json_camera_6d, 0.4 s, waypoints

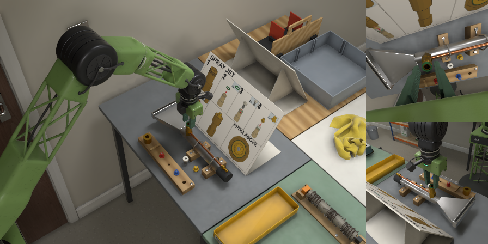R 23 7 1692, 0 65 76, 57 62 -54, 32. Base. Camera 2232, 0 -65 -76
{"arm": {"position": [0.023, 0.007, 1.692], "rotation": [0.819, -0.437, 0.372, 0.574, 0.618, -0.537], "gripper": 0.032}, "base": [0.000, 0.000, 0.000]}

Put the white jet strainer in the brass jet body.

{"arm": {"position": [0.015, 0.047, 1.649], "rotation": [0.819, -0.438, 0.371, 0.574, 0.619, -0.536], "gripper": 0.036}, "base": [0.000, 0.000, 0.000]}
